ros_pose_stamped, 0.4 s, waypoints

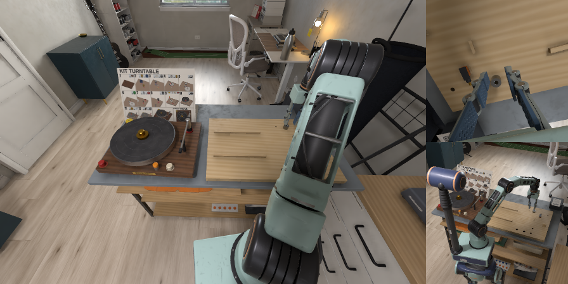R 554 -344 119, 4 -1 -100, 17 99 0, 34. Base. Camera -2 125 640, 66 -9 -74, -14 -99 0
pose: {position: {x: 0.5540, y: -0.3438, z: 0.1189}, orientation: {x: 0.084, y: 0.996, z: -0.003, w: 0.018}}
gripper: {position: 0.0340}
base: {forward: 0.0000, left: 0.0000, turn_left: 0.000}

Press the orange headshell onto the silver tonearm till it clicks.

pose: {position: {x: 0.5432, y: -0.4231, z: 0.0929}, orientation: {x: 0.081, y: 0.997, z: -0.002, w: 0.000}}
base: {forward: 0.0002, left: -0.0002, turn_left: 0.000}
